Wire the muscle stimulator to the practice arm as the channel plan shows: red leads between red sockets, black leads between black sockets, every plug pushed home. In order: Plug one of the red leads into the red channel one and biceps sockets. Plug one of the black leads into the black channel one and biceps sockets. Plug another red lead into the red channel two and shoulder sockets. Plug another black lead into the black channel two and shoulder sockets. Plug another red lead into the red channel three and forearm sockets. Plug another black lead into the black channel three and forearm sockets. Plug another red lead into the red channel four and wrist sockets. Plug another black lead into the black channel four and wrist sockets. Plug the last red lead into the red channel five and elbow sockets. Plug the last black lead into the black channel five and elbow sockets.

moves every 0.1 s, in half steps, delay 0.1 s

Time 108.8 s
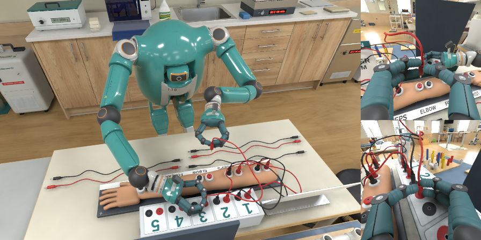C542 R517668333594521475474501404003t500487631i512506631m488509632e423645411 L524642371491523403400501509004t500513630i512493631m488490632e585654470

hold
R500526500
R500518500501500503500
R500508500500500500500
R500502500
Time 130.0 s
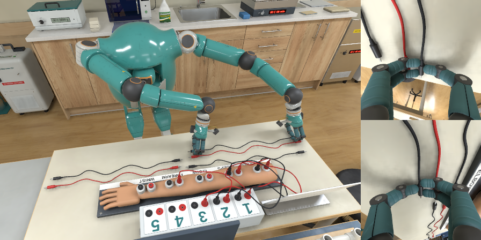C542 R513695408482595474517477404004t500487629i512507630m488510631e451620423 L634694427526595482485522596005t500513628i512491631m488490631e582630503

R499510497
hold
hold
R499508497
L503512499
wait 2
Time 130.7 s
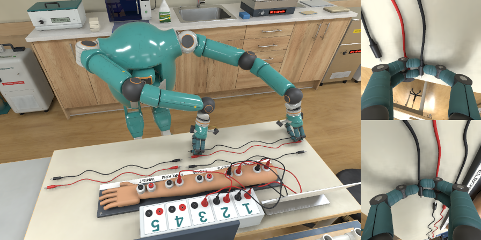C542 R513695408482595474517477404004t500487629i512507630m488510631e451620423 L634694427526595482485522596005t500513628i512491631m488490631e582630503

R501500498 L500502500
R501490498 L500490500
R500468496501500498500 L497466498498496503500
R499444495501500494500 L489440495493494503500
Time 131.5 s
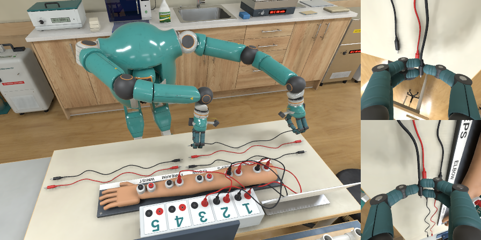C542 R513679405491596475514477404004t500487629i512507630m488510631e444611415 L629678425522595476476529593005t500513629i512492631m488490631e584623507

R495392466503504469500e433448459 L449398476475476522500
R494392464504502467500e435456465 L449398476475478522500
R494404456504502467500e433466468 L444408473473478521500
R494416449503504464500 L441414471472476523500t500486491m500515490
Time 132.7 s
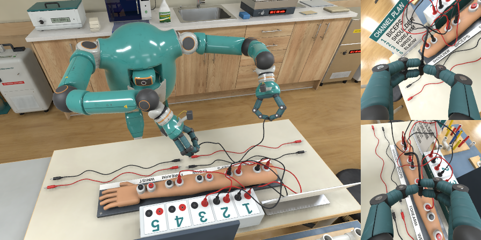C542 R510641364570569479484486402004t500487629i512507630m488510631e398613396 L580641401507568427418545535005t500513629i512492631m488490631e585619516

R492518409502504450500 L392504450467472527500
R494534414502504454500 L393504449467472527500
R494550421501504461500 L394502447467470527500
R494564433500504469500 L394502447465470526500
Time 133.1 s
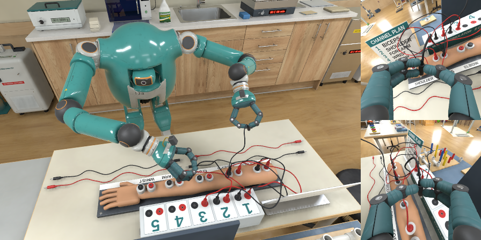C542 R509644344589540477477495403004t500487629i512507630m488510631e395629399 L557642390512551415406533507005t500513629i512492631m488490631e580638504

R495564450501504479500 L393500449467472524500
R498554468498502487500 L394498451469474523500e399584412
R499534486 L398498452473476521500e397564419
R500520496499500497500 L406502454478480517500e399548431
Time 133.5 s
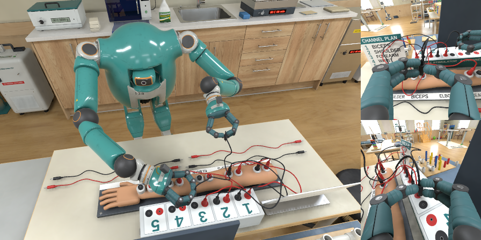C542 R508656333594524475474501403004t500487629i512507630m488510631e404642404 L534641378522533408403513482005t500513629i512492631m488490631e561659484

R500506500 L426504464484486511500e419534453
R502502501500502500500 L449508476489490507500e444522473
L476514490492494505500
L492510498
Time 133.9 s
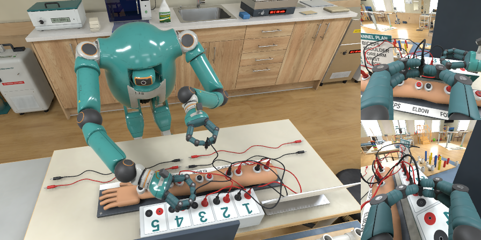C542 R508659332594523475474501403004t500487629i512507630m488510631e406643405 L518642370530524407405501470005t500513629i512492631m488490631e544666473

hold
hold
L500502500
Lt500486492m500516489
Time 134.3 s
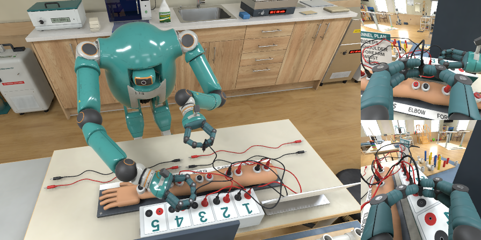C542 R508659332594523474473501404004t500487629i512507630m488510631e406643405 L517643370530522407405499469005t500513629i512492631m488490631e542668473

hold
hold
Lt500488493i500510493m500514491
Lt500490495i500508495m500512492
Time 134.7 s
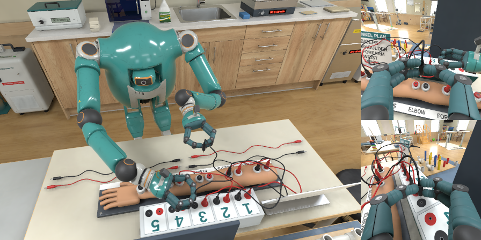C542 R508659332594523474473501404004t500487629i512507630m488510631e406643405 L517643370530522407405500469005t500513630i512492631m488490631e542668473

hold
hold
R500506500500498500500
R500512500
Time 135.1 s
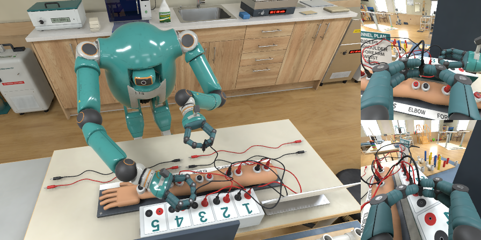C542 R508659332594523474473501404004t500487629i512507630m488510631e406643405 L517643370530522407405500469005t500513630i512492631m488491631e542668473

R500518500498500499500
R498522499498500499500
R500522500
R503518499
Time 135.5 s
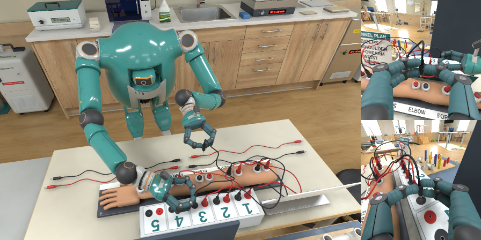C542 R508663332594523475474500403004t500487629i512507630m488510631e407644406 L517643370530522407405500469005t500513630i512492631m488491631e542668473

R503518499
R500516500
R500514500
R498514499500500500500
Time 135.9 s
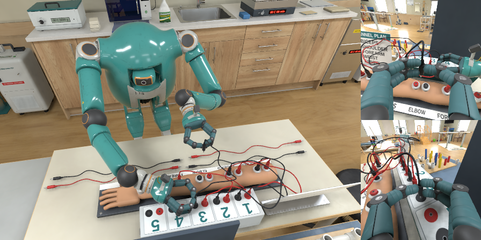C542 R509666332594522475474500403004t500487629i512507630m488510631e410645407 L517643370530522407405500469005t500513630i512492631m488491631e542668473

hold
hold
hold
R498510499t500519487i500486491m500483490
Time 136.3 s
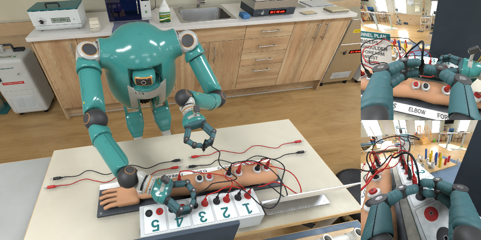C542 R509667332594522475474500403004t500487629i512507630m488510631e411646408 L517643370530522407405500469005t500513630i512492631m488491631e542668473

R498514499t500521485i500484489m500481488
R498520499t500521484m500480488 L501500498
R498528499i500483489
R498534499
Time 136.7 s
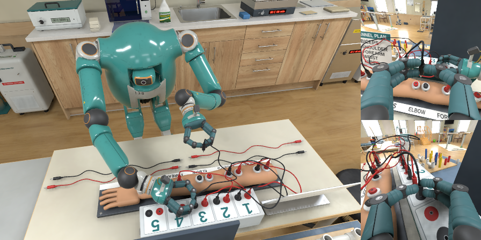C542 R509668332594521475474500403004t500487630i512507631m488510631e411645408 L517643370530522407405500469005t500513630i512492631m488491631e542668473

R498534499
R498532499
R498534499
hold
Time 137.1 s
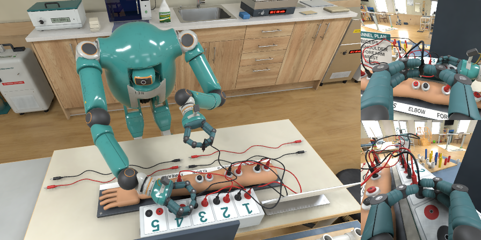C542 R509669332595521475474500403004t500487630i512507631m488510631e413645408 L517643371530522407405500469005t500513630i512492631m488491631e542668473

hold
R498524499501500503500
R499516502
R499506502500500500500
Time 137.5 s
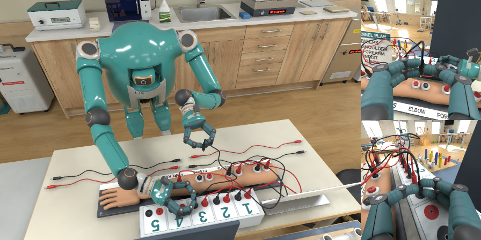C542 R509669332595521475475500403004t500487630i512507631m488510631e413645408 L517643370530522407405500469005t500513630i512492631m488491631e542668473

R499500502
R499498502
Rt500522483i500483488m500479487
Rt500520486i500485490m500482489
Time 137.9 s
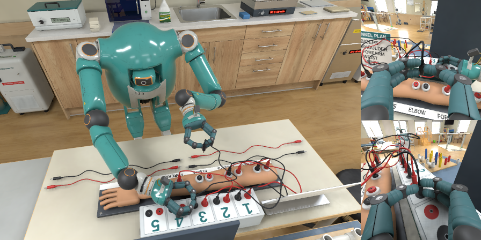C542 R508669332595521475475500403003t500487630i512507631m488510632e411647408 L517643370530522407405500469005t500513630i512492631m488491631e543668473

Rt500517488i500487491m500484490
L498502499
Rt500518487i500486490m500482489 L487504494
Rt500519486i500485490 L470504488
Rt500513491i500491493m500488492 L444506480e462500470
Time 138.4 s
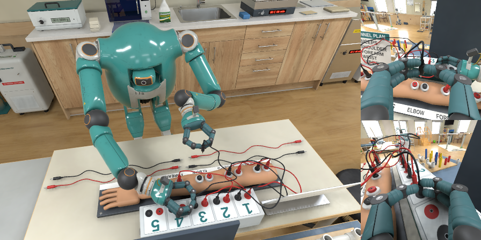C542 R508669332595521475475500403003t500488630i512507631m488510632e411647408 L514643369530522407405500469005t500513630i512492631m488491631e540668471

Rt500502497i500503497m500500496 L423508472e448496459
Rt500494499i500511499m500508498 L410516466501502498500e434498458
Rt500492500i500512500m500509499 L407526464e430498464
R495502501t500491501i500510501m500509501 L420544470e440504480
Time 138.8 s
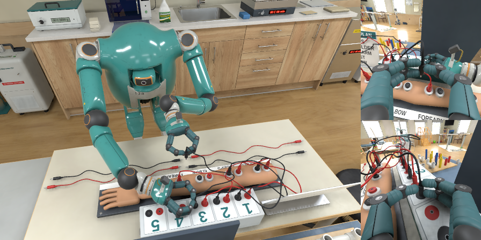C542 R509668333595520475475500403010t500486629i512512630m488513630e411647408 L499646363530522407405500469005t500513630i512492631m488491631e531667464

R489500503t500496500i500505500m500504500 L439558477e452510494
R479492504i500501500m500501500 L462564486t500489493i500507495e471516506
R471474506 L478554494e485514509
R469450512501498503500 L489536498
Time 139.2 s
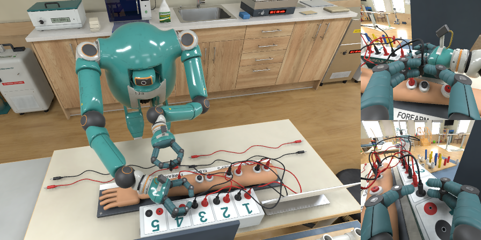C542 R505666333595521475474500403022t500480629i512519630m488519630e407648408 L487657358530522407405501469005t500513630i512492631m488491631e520669462

R473426517500498504500e432470477 L498518499
R486414527499498513500
R497414540499496525500 L502504501
R508426556498494538500
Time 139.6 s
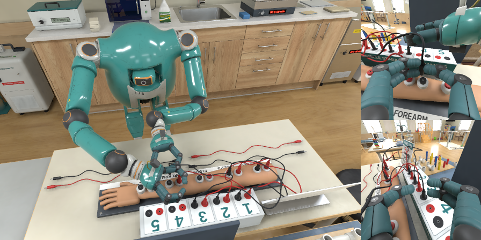C542 R501651338593527476476497403022t500480629i512519631m488519630e393642403 L487661358530522407405500469005t500513630i512492631m488491631e519670463

R513448567499496548500
R516470570498496553500
R515484568497496555500
R516492566497496555500
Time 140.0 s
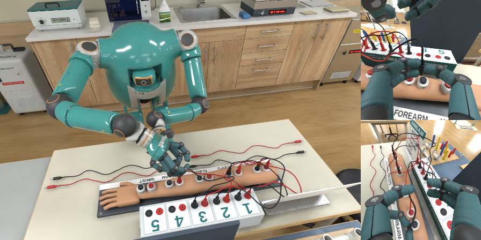C542 R503642352579557478482487402022t500480629i512519631m488519630e389620397 L487661358530522407405500469005t500513630i512492631m488491631e520670463

R517494569497494555500
R518498570497494555500e574428505
R519502568497496555500
R519518568497496552500
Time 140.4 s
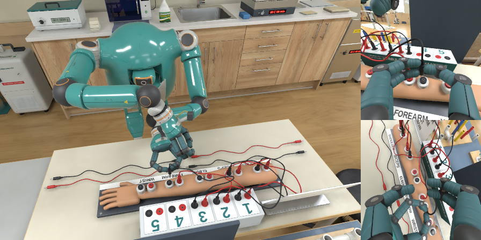C542 R506641367551583478493479403022t500480629i512519631m488519630e402604397 L487661358530522407405500469005t500513630i512492631m488491631e519671463

R518538570498494550500
R517564569498496546500
R519582568497496543500
R519594568497496543500
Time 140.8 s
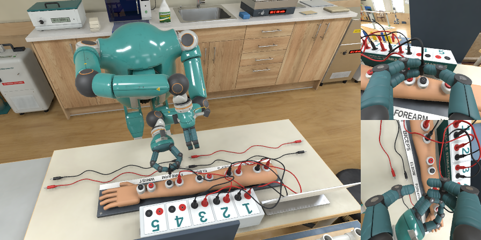C542 R509652382520595477505476403022t500480629i512519631m488519630e420598402 L487661358530522407405500469005t500513630i512492631m488491631e519671463

R518596567497496540500e593530547
R515592563498496538500e589534554
R515580556498496534500e583538560
R512560542499498525500
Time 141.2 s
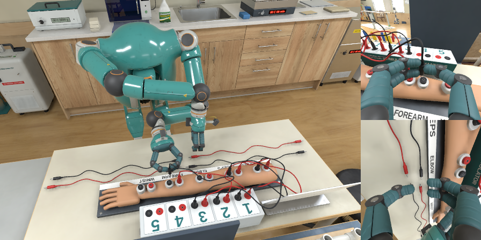C542 R512672395492597475515477404022t500480629i512519631m488519630e440605412 L487661358530522407405500469005t500513630i512492631m488491631e519671463

R508536526498498515500
R502520513
Li500507496
R501500498500500500500
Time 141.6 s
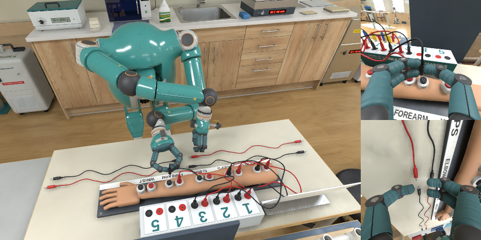C542 R513679401482595474518477404022t500480629i512519631m488519630e449610420 L487661358530522407405500469005t500513630i512492631m488491631e519670463

R501500498
hold
L500502500
L499506497
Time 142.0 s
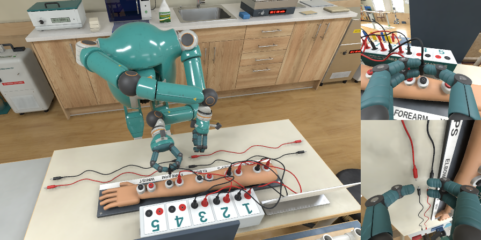C542 R513679400482595474518477404022t500480629i512519631m488519630e449611420 L487661358530522407405500469005t500513630i512492631m488491631e520670463

L497512493499500502500
L496516491500498504500
L496520491500498504500e480512506
L496520491e478514510
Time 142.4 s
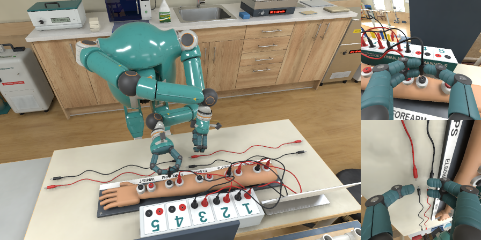C542 R513679400482595474518477404022t500480629i512519631m488519630e449611420 L486664356530523407405498469005t500513630i512492631m488491631e518671463

L499520495499500502500e482512510
L500516496e490508508
L501518498
L500516500
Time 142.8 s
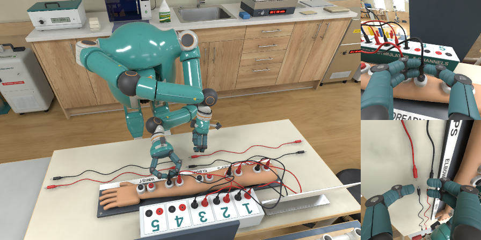C542 R513679400482595474518477404022t500480629i512519631m488519630e449610420 L486668355530522407405497469005t500513630i512492631m488491631e515673465

L500514500t500488492e489508510
L500514500t500487491i500508495m500513491
Lt500485490i500509494m500515490
Li500510494
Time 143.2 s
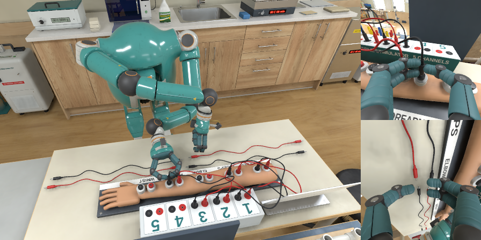C542 R513679400482595474518477404022t500480629i512519631m488519630e449611420 L486669355530522407405497469005t500513630i512492631m488490631e513674467

hold
hold
hold
hold
L500508500t500481486i500513492m500519487
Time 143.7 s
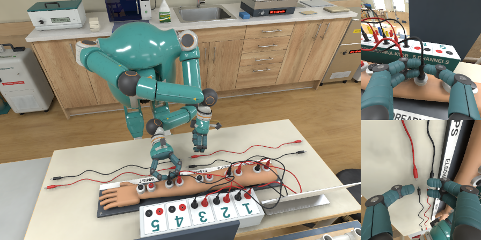C542 R513679400482595474518477404022t500480629i512519631m488519630e449611420 L486669355530522407405497469005t500513630i512492631m488491631e513675467

L500514500t500480484i500514491m500519486
L499520502m500520486
L501528503e487514513
L501536503e482516517
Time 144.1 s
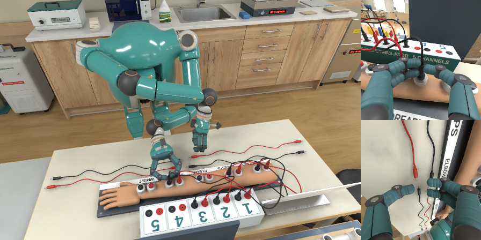C542 R513679400482595474518477404022t500480629i512519631m488519630e449610420 L486669355530521407405497469004t500513629i512492631m488490631e513675467

L502540501i500516488m500519488e484516518
L502534501
hold
hold
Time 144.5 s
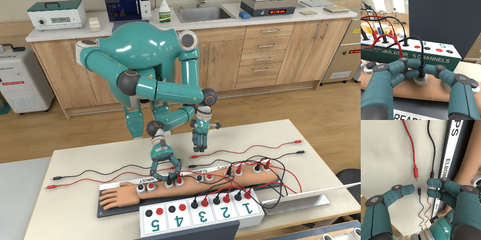C542 R513679401482595474518477404022t500480629i512519631m488519630e449611420 L486671355530520407405497469004t500513630i512492631m488490631e510677469

L502524501
L502516501502500501500
L500508500500500500500
L500500500498500499500
L500498500
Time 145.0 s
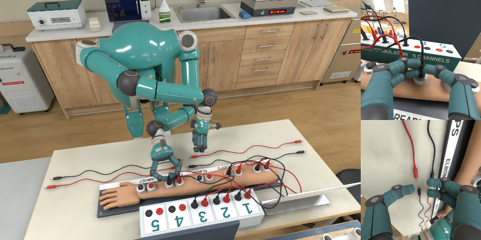C542 R513679400482595474518477404022t500480629i512519631m488519630e449611420 L486671355530521407405497469004t500513630i512492631m488490631e510677469

hold
hold
hold
R499486502 Lt500484489i500512492m500515492
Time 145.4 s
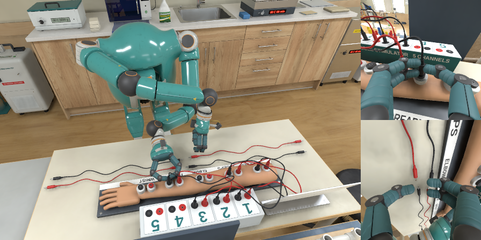C542 R513679400482595474518477404022t500480629i512519631m488519630e449610420 L486671355530520407405497469004t500513630i512492631m488490631e510677469

R497468505 Lt500494497i500504498m500505498
R496438510 Lt500501500i500499500m500499500
R494414513 Lt500502500i500498500m500498500
R495394516e490436496 L498500503t500504500i500497500m500496500
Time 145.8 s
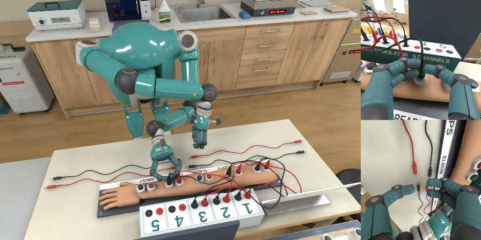C542 R512672401482595474518477404022t500480629i512519631m488519630e448606419 L486670355530520407405497469005t500513630i512492631m488490631e510677469

R492388516e493432500 L498500508t500505500i500496500m500495500
R494384517e496432507 L496492518t500507500i500491500m500493500
R494384517 L492478528t500504500
R492382516e498430518 L492454533503500499500
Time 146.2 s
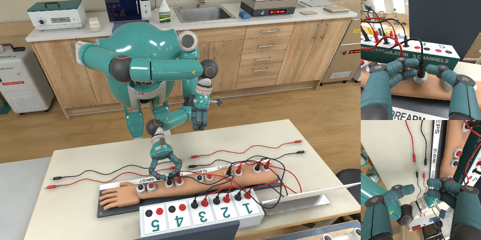C542 R511648405483595474519477404022t500480629i512519631m488519630e446592418 L485669357530520407405497469015t500518630i512487631m488485631e510678470

R492384516e497420528 L499434532e508496495
R493390515e499418537 L519432535505504496500t500499500e528494496
R494402513e499428539 L542444542511510490500e547496503
R496428510e501446533 L566464552517514487500m500500499e573498519
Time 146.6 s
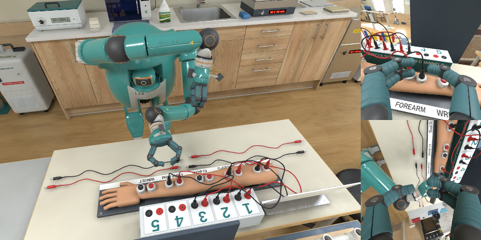C542 R509623408483595474519477404022t500480629i512519631m488519630e445576424 L486657364529521407404499470022t500520630i512482631m488482631e513678470

R498454508e503468523 L586480559522518483500i500500499e593496531
R500480504 L597490559524520480500e608488538
L602496555527522479500e614476539
L606496546529524480500e617460539
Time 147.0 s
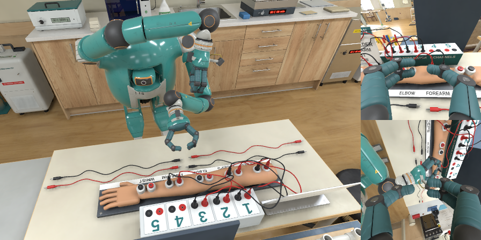C542 R509612410482595474519477404022t500480629i512519631m488519630e445568429 L502652376520532408402515484021t500519630i512482631m488482630e531676476

R501500498500502500500 L610496539530526478500e615446542
L612498536531526477500e610436546
R500502500 L613498534531526477500e602428548
L613500534532526475500e591424551
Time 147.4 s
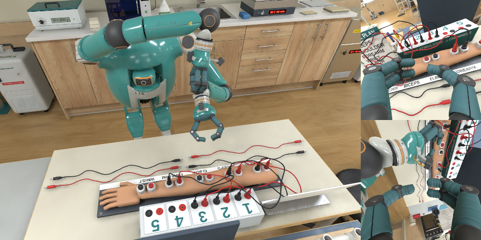C542 R509612410482595474518477404022t500480629i512519631m488519630e445568429 L525652386511549414405532507021t500519630i512482630m488482630e556666486

L611498533532526475500e577422550
L611498533532526478500
R500504500 L611500533532526478500
R501516498 L611500533531526477500
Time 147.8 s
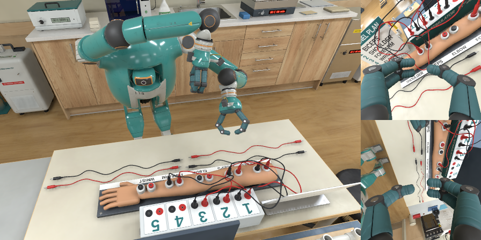C542 R509612410482595474518477404022t500480629i512519631m488519630e445568429 L549651393506567426416544533021t500519630i512482630m488482630e573649497

R501532494 L611500533532528475500
R504562490 L611498533532528475500
R506590487 L611498533532526475500
R507608485 L610500532532526475500
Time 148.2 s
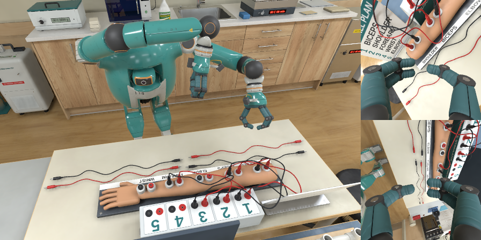C542 R509619409482595474518477404022t500480629i512519631m488519630e445571426 L574651401506581442434547558021t500519630i512482630m488482630e581635503

R508614484e504552479 L610504532531526477500
R508618484e512556484 L607512532528524477500
R508618484e513562487 L601526531527522479500
R508620484e510572487 L595544528524520480500
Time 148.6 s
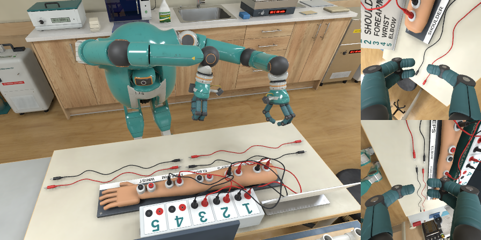C542 R511643405482595474518477404022t500480629i512519631m488519630e447583422 L597653409511591459454541579021t500519630i512482630m488482630e583625503

R506616483500500500500 L589560526520518482500
R505612484 L585570526519518484500
R507598485 L583572525519516484500
R506572490 L579568525517514484500
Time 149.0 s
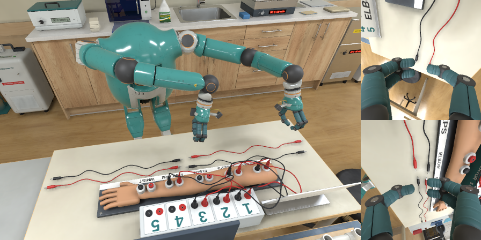C542 R512668402481595475517478404022t500480629i512519631m488519630e450599420 L617664415518594472470532590021t500519630i512482630m488482630e583625501

R503546495 L569562521516514486500
R501522498 L552544515512510488500
L531528510507506493500
L516512505
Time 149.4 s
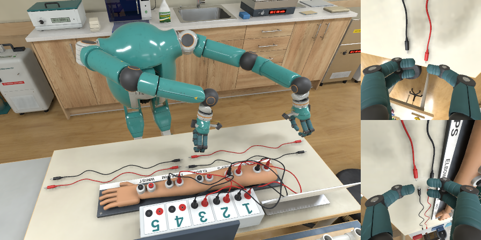C542 R513679400481595474518478404022t500480629i512519631m488519630e451607422 L632677420525595481482524595021t500519630i512482630m488482630e581627496

hold
hold
hold
R501512498 L500512500
